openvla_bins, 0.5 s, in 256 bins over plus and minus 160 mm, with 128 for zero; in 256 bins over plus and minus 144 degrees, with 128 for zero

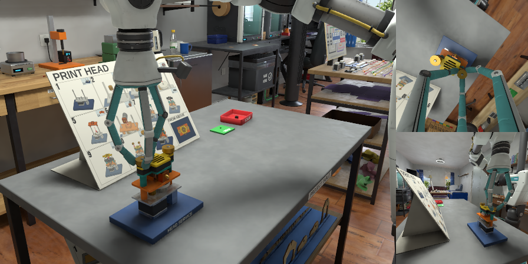R -104 52 652, 0 94 35, -61 28 -75, 19, tips 0 -15 199, 15 8 199, -13 9 199. Base. Camera 415, 0 -94 -34

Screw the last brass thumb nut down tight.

131 102 119 128 126 127 41 128 111 132 150 136 135 109 142 135 128 128 128
